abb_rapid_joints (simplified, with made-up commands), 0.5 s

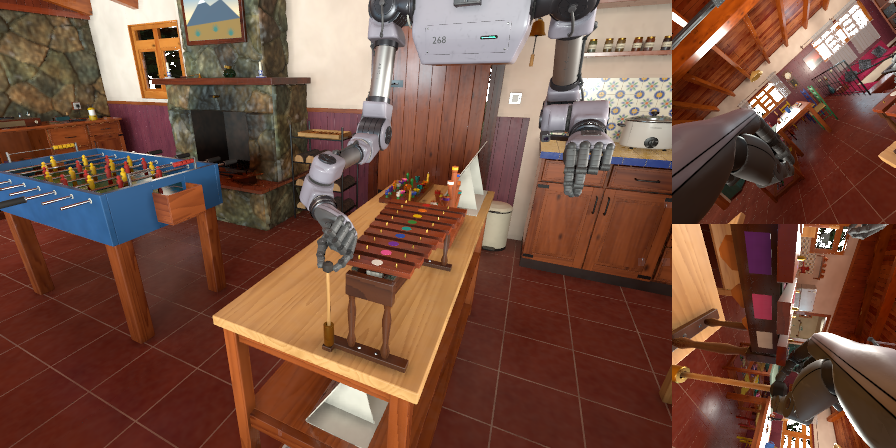R joints 6 1 81 69 -46 -139, 569 -135 217, 86 9 -51, -1 99 16, 9, tips 14 31 124, 22 63 125, 5 45 63, -12 43 55, -28 40 51. L joints -43 6 139 0 -29 0, 330 279 369, 50 3 -87, -86 10 -50, 0, tips 15 -42 124, 21 -52 126, 5 -50 125, -12 -41 60, -27 -39 54. Torso joints 711. Base. Camera 1140 188 574, -82 -44 -38, -47 88 -1
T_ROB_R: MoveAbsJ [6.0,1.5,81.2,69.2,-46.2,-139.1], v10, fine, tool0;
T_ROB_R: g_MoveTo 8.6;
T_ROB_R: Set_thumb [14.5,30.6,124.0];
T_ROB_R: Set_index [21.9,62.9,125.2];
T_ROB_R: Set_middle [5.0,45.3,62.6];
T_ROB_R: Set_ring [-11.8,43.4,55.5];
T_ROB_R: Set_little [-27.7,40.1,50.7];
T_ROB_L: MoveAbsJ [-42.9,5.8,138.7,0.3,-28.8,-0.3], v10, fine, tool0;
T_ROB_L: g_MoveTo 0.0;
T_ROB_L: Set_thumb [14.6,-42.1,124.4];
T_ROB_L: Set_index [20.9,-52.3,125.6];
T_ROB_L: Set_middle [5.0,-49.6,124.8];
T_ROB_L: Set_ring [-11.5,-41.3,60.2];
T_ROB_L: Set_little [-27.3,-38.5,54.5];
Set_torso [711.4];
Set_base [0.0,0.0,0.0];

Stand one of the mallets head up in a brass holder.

T_ROB_R: g_MoveTo 14.9;
T_ROB_R: Set_thumb [14.2,24.9,124.2];
T_ROB_R: Set_index [22.0,68.6,125.5];
T_ROB_R: Set_middle [5.0,45.3,62.5];
T_ROB_R: Set_ring [-11.6,43.5,55.5];
T_ROB_R: Set_little [-27.3,39.4,51.4];
T_ROB_L: Set_thumb [15.7,-47.0,123.2];
T_ROB_L: Set_index [20.9,-49.5,124.7];
T_ROB_L: Set_middle [5.0,-48.2,124.6];
T_ROB_L: Set_ring [-11.5,-41.3,60.1];
T_ROB_L: Set_little [-27.1,-38.1,54.7];
